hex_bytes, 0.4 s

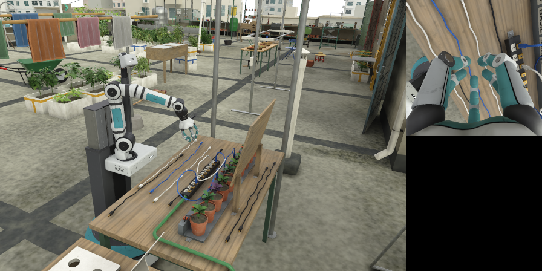R -54 824 1838, 34 94 11, -12 15 -98, 31, tips 0 -23 146, 22 -7 147, 14 19 146, -14 19 147, -22 -7 147. Base. Camera 983, 1 40 92, 100 -3 0

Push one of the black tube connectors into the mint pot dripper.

3E2902A637B4577B55CE7800800800800800800800800800800800800800800800800800800
